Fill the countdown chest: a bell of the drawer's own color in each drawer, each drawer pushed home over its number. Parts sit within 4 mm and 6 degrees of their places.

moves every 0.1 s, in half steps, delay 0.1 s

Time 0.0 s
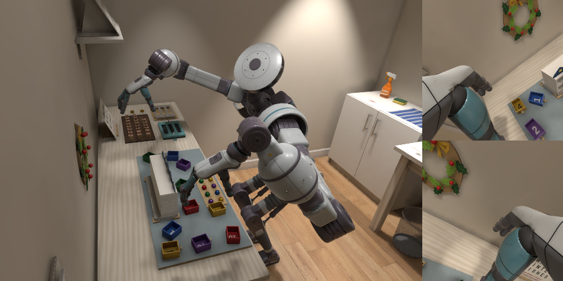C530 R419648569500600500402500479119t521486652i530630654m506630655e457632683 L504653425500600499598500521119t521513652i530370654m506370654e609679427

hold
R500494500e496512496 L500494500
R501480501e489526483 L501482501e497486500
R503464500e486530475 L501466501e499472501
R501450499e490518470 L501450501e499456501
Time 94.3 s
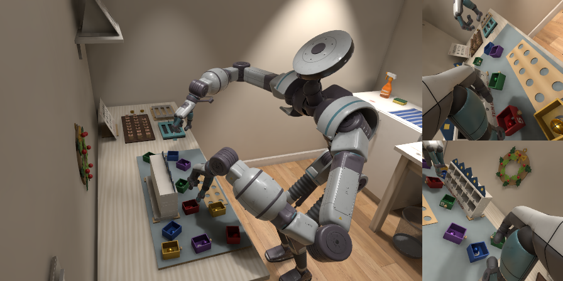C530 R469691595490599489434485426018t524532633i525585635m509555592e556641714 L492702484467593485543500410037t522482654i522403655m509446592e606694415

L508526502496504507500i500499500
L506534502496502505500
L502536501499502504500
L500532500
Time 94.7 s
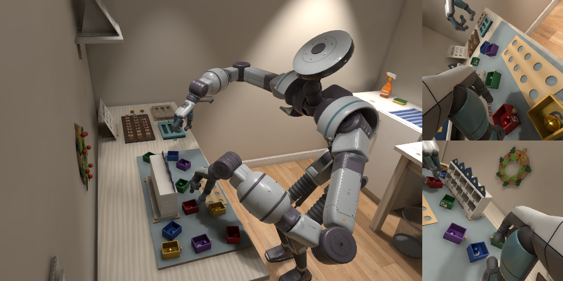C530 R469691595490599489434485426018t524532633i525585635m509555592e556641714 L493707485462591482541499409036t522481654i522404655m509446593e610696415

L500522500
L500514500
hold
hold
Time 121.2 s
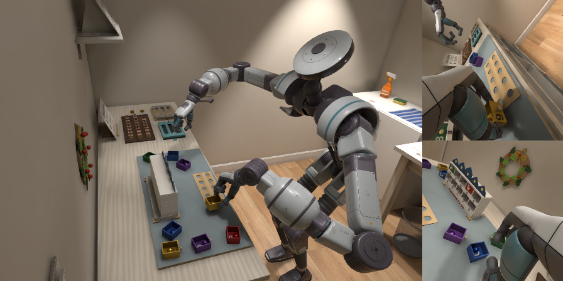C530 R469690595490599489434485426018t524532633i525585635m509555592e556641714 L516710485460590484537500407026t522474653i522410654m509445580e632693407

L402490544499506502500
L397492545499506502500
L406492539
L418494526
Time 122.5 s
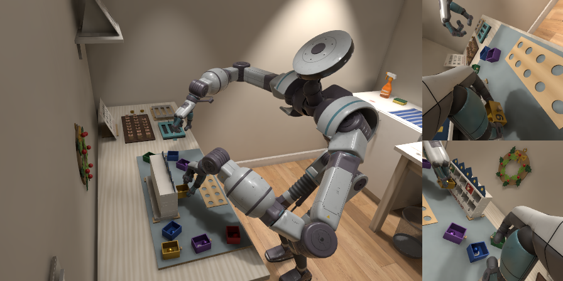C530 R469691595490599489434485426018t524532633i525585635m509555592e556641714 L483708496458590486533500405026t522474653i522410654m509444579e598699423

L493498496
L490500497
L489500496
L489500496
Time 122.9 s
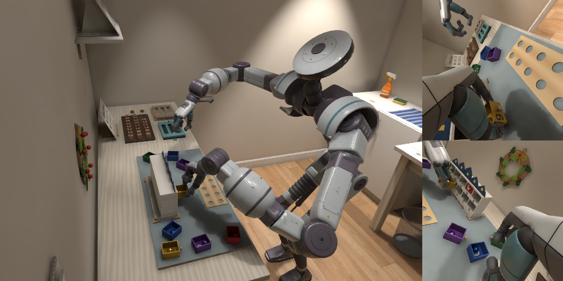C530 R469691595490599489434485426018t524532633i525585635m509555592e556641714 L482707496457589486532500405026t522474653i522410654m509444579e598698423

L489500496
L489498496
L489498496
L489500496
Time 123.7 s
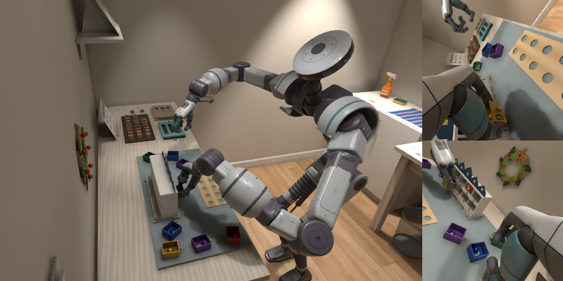C530 R469691595490599489434485426018t524532633i525585635m509555592e556641714 L477707494457589486532500405026t522474653i522410654m509444579e595698424

L489500496
L489500496
L489500496
L490500497
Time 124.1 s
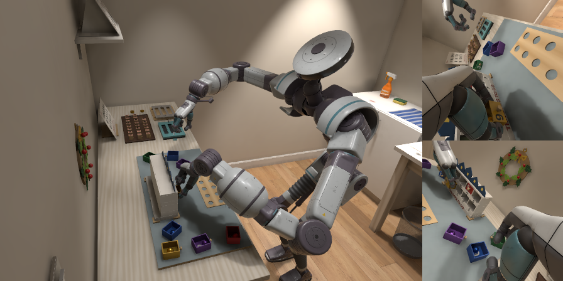C530 R469691595490599489434485426018t524532633i525585635m509555592e556641714 L475707493457589486532501405026t522474653i522410654m509444579e594697424

L492500498
hold
hold
hold
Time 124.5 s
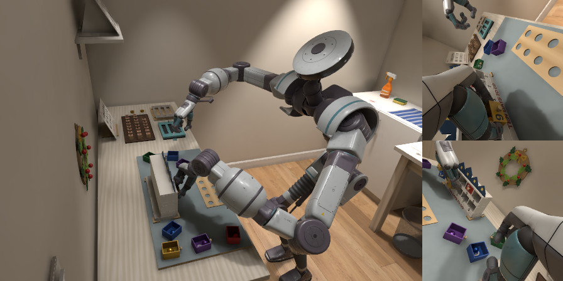C530 R469691595490599489434485426018t524532633i525585635m509555592e556641714 L473707493457589486532501405026t522474653i522410654m509444579e593697425

Lt501491499i501509499
L498500499t501500500i500501500
Lt500501500i500499500
hold
Lt499500500i500499500
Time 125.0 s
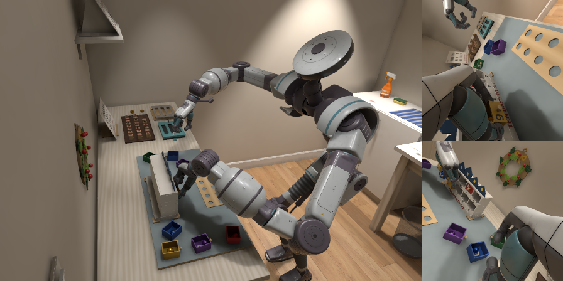C530 R469691595490599489434485426018t524532633i525585635m509555592e556641714 L473707493457589486532501405029t522476653i522408655m509444579e592697425

Lt500501500
L510500503t500505500i500496500m500500501
L520500504t500505500i500495500m500501506
L530500505m500502509
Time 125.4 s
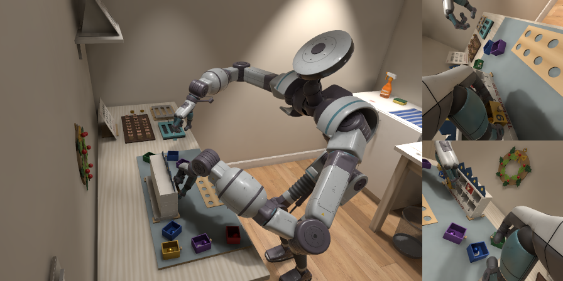C530 R469691595490599489434485426018t524532633i525585635m509555592e556641714 L474707493457589486532501405032t522478653i522407655m509444579e593697425

L537500503500496500500m500502509
L540502498499492502500m500500507
L538502491499490504500m500499505
L535504482498486506500
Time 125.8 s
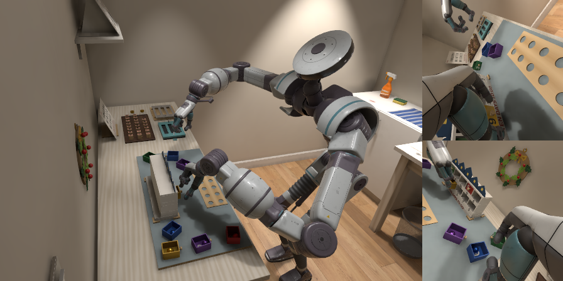C530 R469691595490599489434485426018t524532633i525585635m509555592e556641714 L481708493457589484535500406036t522481653i522403655m509446590e598698422

L527504475498482506500m500500502
L519506473498482506500
L509504478497486503500
L497504484
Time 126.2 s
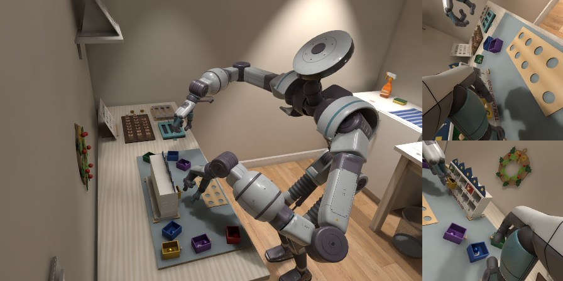C530 R469690595490599489434485426018t524532633i525585635m509555592e556641714 L486708488456587478545501411037t522482653i522403655m509446593e606700419

L482500490
L470500490499500502500
L464500488
L468500490
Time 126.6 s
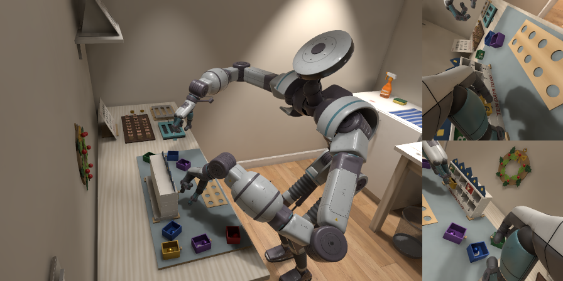C530 R469691595490599489434485426018t524532633i525585635m509555592e556641714 L483709486456586477547500412037t522482653i522403655m509446593e605699419

L477500493
L489500496
L496500499
L500500500500500500500
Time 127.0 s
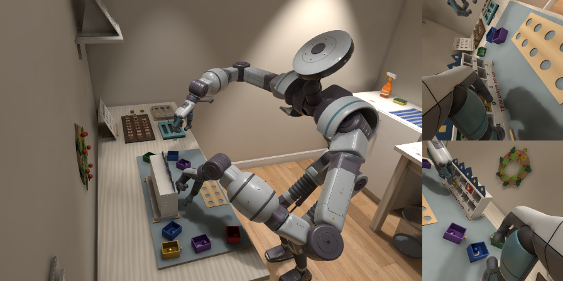C530 R469691595490599489434485426018t524532633i525585635m509555592e556641714 L479709484456586477547500412037t522482653i522403655m509446593e603699420

L500500500
hold
hold
L515496505
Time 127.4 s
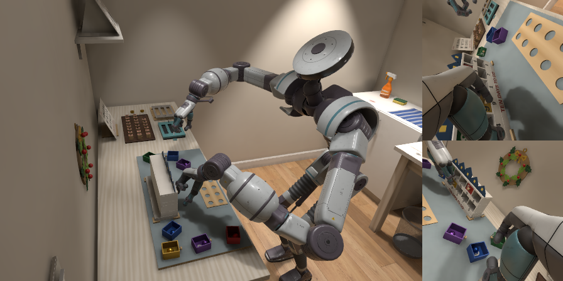C530 R469691595490599489434485426018t524532633i525585635m509555592e556641714 L479709484456586477547500412037t522482653i522403655m509446593e602699421

L534490511
L563480520
L586470526501498498500
L607456528
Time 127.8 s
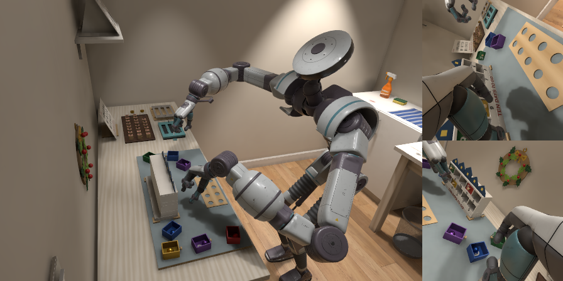C530 R469691595490599489434485426018t524532633i525585635m509555592e556641714 L487706487455586476547500412037t522482653i522403655m509446593e606699419

L613446528504496495500
L607432520504494493500
L592422508506490489500
L559410492507488485500
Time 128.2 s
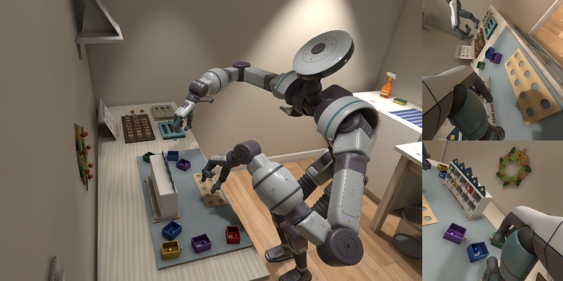C530 R469690595490599489434485426018t524532633i525585635m509555592e556641714 L509694492458588476550501414037t522482653i522403655m509446593e614696413

L525404474509484484500
L485400455512482483500
L456398442512480481500
L432402432512480481500
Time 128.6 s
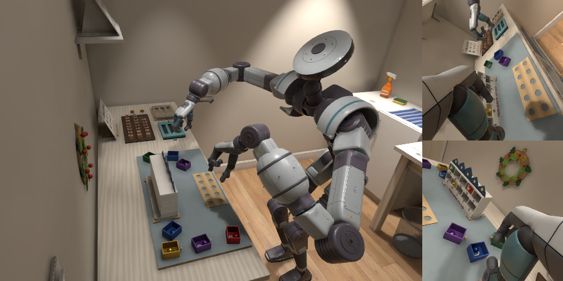C530 R469691595490599489434485426018t524532633i525585635m509555592e556641714 L513676486470593479559501420037t522482653i522403655m509446593e610686409

L420408430512480483500
L412414428513480485500
L411418425513480485500
L409428425513480485500
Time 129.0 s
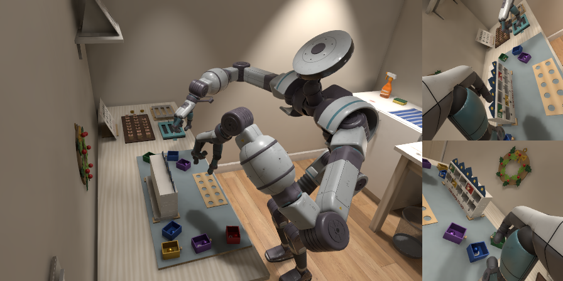C530 R469691595490599489434485426018t524532633i525585635m509555592e556641714 L497658472484598485570500428037t522482653i522403655m509446593e596675411

L411438425513480487500
L420464434512482489500
L436490446509484492500
L455530463506490496500
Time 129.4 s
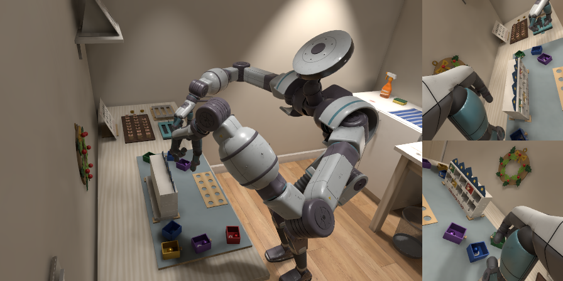C530 R469691595490599489434485426018t524532633i525585635m509555592e556641714 L481648459495600494578500438037t522482653i522403655m509446593e583665414

L473562474503494499500
L484600484502496501500
L487622487502496501500
L492636493e544564500
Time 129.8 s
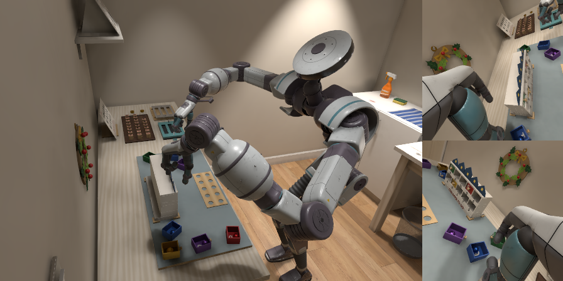C530 R469691595490599489434485426018t524532633i525585635m509555592e556641714 L476661454497600496581500441037t522482653i522403655m509446593e583669416

L493638496e546560500
L497638497500498500500
L499638497
L500628500
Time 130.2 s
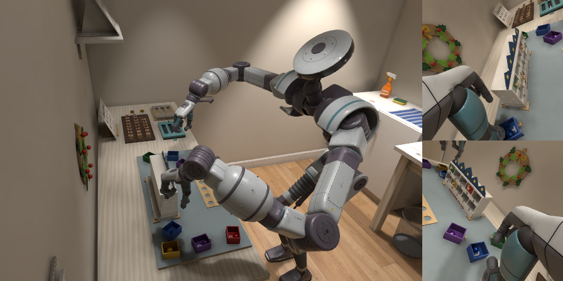C530 R469691595490599489434485426018t524532633i525585635m509555592e556641714 L475689453498600497582500442037t522482653i522403655m509446593e592682416

L500612500
L500582500
L500552500
L500524500
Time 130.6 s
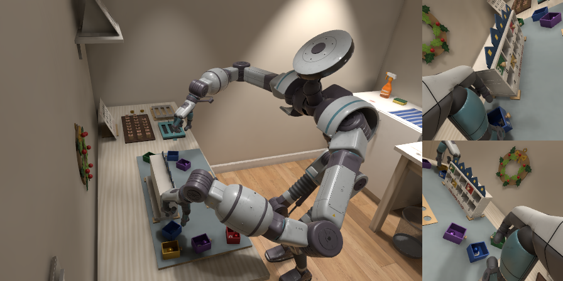C530 R469691595490599489434485426018t524532633i525585635m509555592e556641714 L475708453498600497582500442037t522482653i522403655m509446593e598691418

L499510502
hold
L500502500
hold
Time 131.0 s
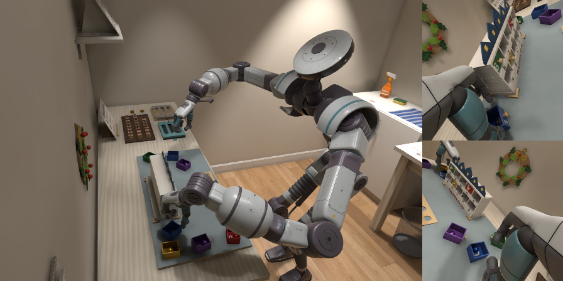C530 R469691595490599489434485426018t524532633i525585635m509555592e556641714 L475711453498600497582500442037t522482653i522403655m509446593e599693418

hold
hold
L502498494499500497500
L506496487496500492500
L510490476492500487500
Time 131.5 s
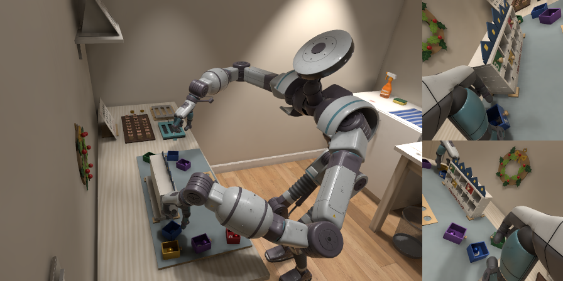C530 R469691595490599489434485426018t524532633i525585635m509555592e556641714 L475711452499600496582499442037t522482653i522403655m509446593e599693418

L513488466487500481500
L515486459484500478500
L517490459484498478500
L512490468487498483500
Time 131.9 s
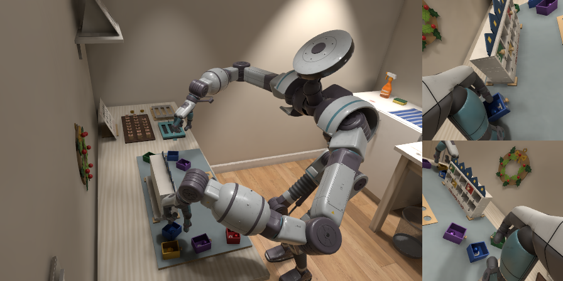C530 R469691595490599489434485426018t524532633i525585635m509555592e556641714 L478709445512599488581483443037t522482653i522403655m509446593e596687417

L506494481491500489500
L502504492
L501514498499500497500
L500522500
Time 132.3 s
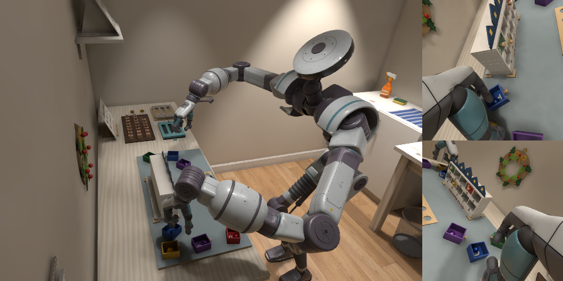C530 R469691595490599489434485426018t524532633i525585635m509555592e556641714 L480709441518597483579475444037t522482653i522403655m509446593e593683416

L500520500
L500514500
L500508500
L496504505
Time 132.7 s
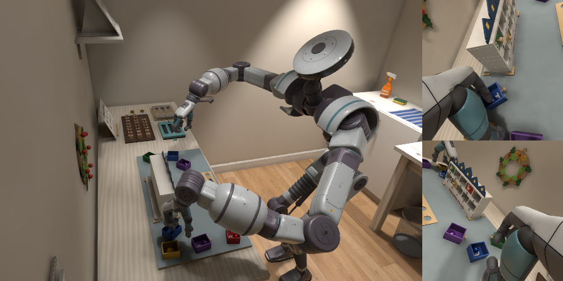C530 R469691595490599489434485426018t524532633i525585635m509555592e556641714 L480712441519597483579475445037t522482653i522403655m509446593e594685417

L495504509
L493504510
L493504508
L493504508i499500500
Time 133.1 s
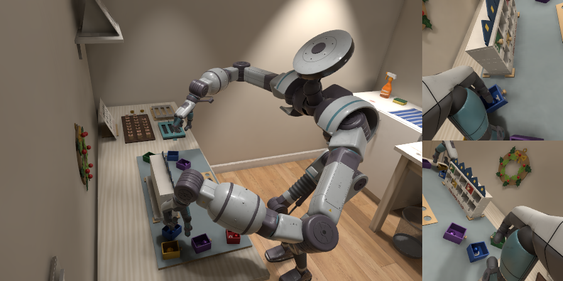C530 R469691595490599489434485426018t524532633i525585635m509555592e556641714 L479712443518597483579475445037t522482653i522403654m509446593e593685417

L493502508
L493502510
L493500510
hold
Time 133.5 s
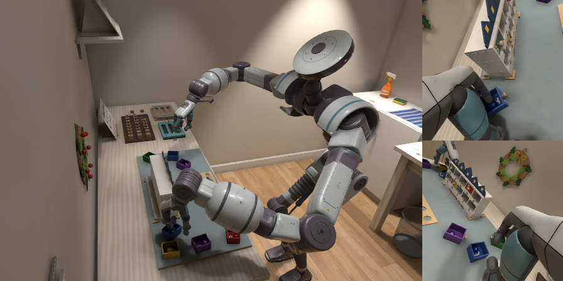C530 R469691595490599489434485426018t524532633i525585635m509555592e556641714 L478713445519597483579475445037t522482653i521403654m509446593e591686418

hold
L500490500
L500478500
L500470500
